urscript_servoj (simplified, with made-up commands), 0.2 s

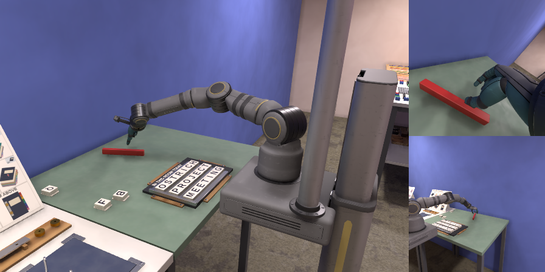R joints 26 79 57 55 68 -58 -62, 720 -87 63, 38 6 -92, 39 -91 10, 19, tips 13 18 105, 13 62 106, 6 36 63. Torso joints 555. Base. Camera -151 935 587, 42 -83 -35, -89 -46 3
servoj([0.4468, 1.3792, 0.9920, 0.9607, 1.1860, -1.0129, -1.0830])
rq_move(196)
set_thumb([0.013, 0.018, 0.105])
set_index([0.013, 0.062, 0.106])
set_middle([0.006, 0.036, 0.063])
set_torso([0.555])
set_base([0.000, 0.000, 0.0000])

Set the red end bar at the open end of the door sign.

servoj([0.3962, 1.4275, 0.9808, 0.8918, 1.1761, -0.9879, -1.0947])
rq_move(197)
set_thumb([0.013, 0.018, 0.104])
set_index([0.013, 0.061, 0.105])
set_middle([0.006, 0.036, 0.062])
set_base([0.000, 0.000, -0.0001])
